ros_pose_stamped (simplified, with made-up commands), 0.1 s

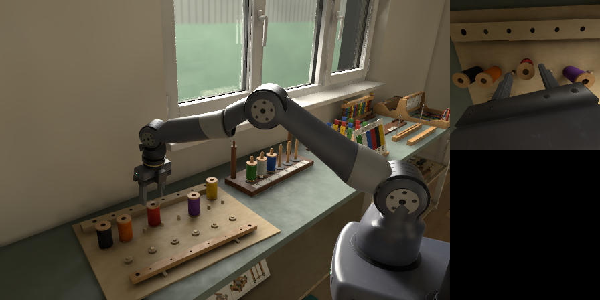R 738 48 109, 17 -4 -98, -26 -97 0, 57. Base. Camera 160 793 649, 37 -85 -38, -91 -40 1
pose: {position: {x: 0.7376, y: 0.0481, z: 0.1094}, orientation: {x: 0.988, y: -0.131, z: 0.086, w: 0.011}}
gripper: {position: 0.0573}
base: {forward: 0.0000, left: 0.0000, turn_left: 0.000}

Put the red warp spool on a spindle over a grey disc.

pose: {position: {x: 0.7374, y: 0.0489, z: 0.1055}, orientation: {x: 0.988, y: -0.131, z: 0.086, w: 0.011}}
